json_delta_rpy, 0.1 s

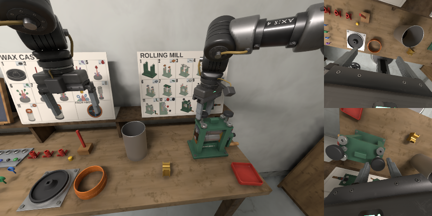R 534 -218 219, 0 0 -100, -49 87 0, 48. L 486 227 293, 0 0 -100, 0 -100 0, 110. Base. Camera 140 -9 497, 85 -8 -52, -10 -100 0

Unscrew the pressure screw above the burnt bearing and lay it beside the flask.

{"right": {"position": {"x": -0.2, "y": 0.0, "z": -0.5}, "rotation": {"roll": 0.2, "pitch": 0.1, "yaw": -12.9}}}
